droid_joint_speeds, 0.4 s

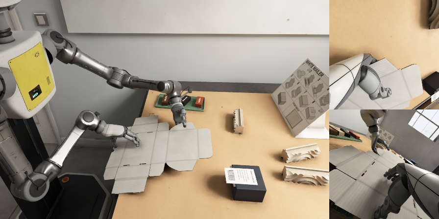R joints 11 13 -68 114 -33 -83 72, 452 35 12, 27 10 -96, 96 1 27, 103, tips 9 -7 133, 25 112 135, 6 112 135, -11 114 132. L joints 38 28 -29 80 70 -66 127, 744 107 61, 24 -95 -17, -10 -20 97, 43, tips 14 -21 134, 24 -80 136, 6 -80 135, -11 -81 131. Torso joints 727. Base. Camera 737 -811 805, -9 82 -56, 100 9 -2

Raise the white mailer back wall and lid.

[0.03, -0.04, 0.07, 0.04, 0.18, -0.10, -0.10, 0.02, 0.000, 0.000, 0.000, 0.000, 0.000, 0.000, 0.000, 0.000, 0.000, 0.000, 0.000, 0.000, -0.03, 0.03, -0.02, 0.11, -0.10, 0.03, 0.00, 0.58, 0.000, 0.000, 0.000, 0.000, 0.000, 0.000, 0.000, 0.000, 0.000, 0.000, 0.000, 0.000, 0.000, 0.000, 0.000, 0.000]
